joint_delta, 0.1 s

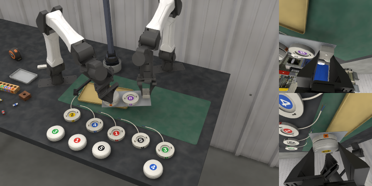R joints 31 9 101 50 57 -57, 343 -55 103, -5 61 -79, -100 -7 1, 74. L joints 36 -1 113 41 102 24, 342 116 90, 47 -9 -88, 17 99 -1, 34. Camera 1273 -105 944, -73 15 -67, 20 98 0

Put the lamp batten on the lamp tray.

R501505500497499501495 L500500500501503499490
